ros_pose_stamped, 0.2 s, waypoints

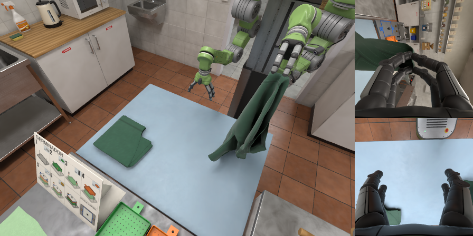R 373 -268 1019, 0 0 -100, 0 100 0, 126, tips 18 -74 147, 18 74 147, -18 74 147, -18 -74 147. L 577 61 1420, 94 -1 -34, 33 -8 94, 0, tips 17 1 142, 18 -9 147, -18 -9 147, -18 4 143. Base. Camera 1151 22 1764, -55 -32 -77, -51 86 1
right_pose: {position: {x: 0.3730, y: -0.2683, z: 1.0194}, orientation: {x: 0.000, y: -1.000, z: 0.000, w: 0.001}}
right_gripper: {position: 0.1261}
right_thumb: {thumb_x: 0.0184, thumb_y: -0.0738, thumb_z: 0.1467}
right_index: {index_x: 0.0184, index_y: 0.0736, index_z: 0.1467}
right_middle: {middle_x: -0.0184, middle_y: 0.0736, middle_z: 0.1467}
right_ring: {ring_x: -0.0184, ring_y: -0.0736, ring_z: 0.1467}
left_pose: {position: {x: 0.5766, y: 0.0608, z: 1.4198}, orientation: {x: 0.605, y: 0.550, z: 0.421, w: 0.394}}
left_gripper: {position: 0.0000}
left_thumb: {thumb_x: 0.0171, thumb_y: 0.0010, thumb_z: 0.1422}
left_index: {index_x: 0.0184, index_y: -0.0089, index_z: 0.1472}
left_middle: {middle_x: -0.0184, middle_y: -0.0085, middle_z: 0.1466}
left_ring: {ring_x: -0.0184, ring_y: 0.0037, ring_z: 0.1431}
base: {forward: 0.0000, left: 0.0000, turn_left: 0.000}

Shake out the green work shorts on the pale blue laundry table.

right_pose: {position: {x: 0.3734, y: -0.2680, z: 1.0193}, orientation: {x: 0.000, y: -1.000, z: 0.000, w: 0.000}}
left_pose: {position: {x: 0.5766, y: 0.0608, z: 1.4498}, orientation: {x: 0.599, y: 0.548, z: 0.425, w: 0.399}}
left_thumb: {thumb_x: 0.0185, thumb_y: -0.0193, thumb_z: 0.1287}
left_index: {index_x: 0.0184, index_y: 0.0315, index_z: 0.1178}
left_middle: {middle_x: -0.0184, middle_y: 0.0305, middle_z: 0.1186}
left_ring: {ring_x: -0.0184, ring_y: -0.0272, ring_z: 0.1207}
base: {forward: 0.0005, left: -0.0003, turn_left: 0.000}
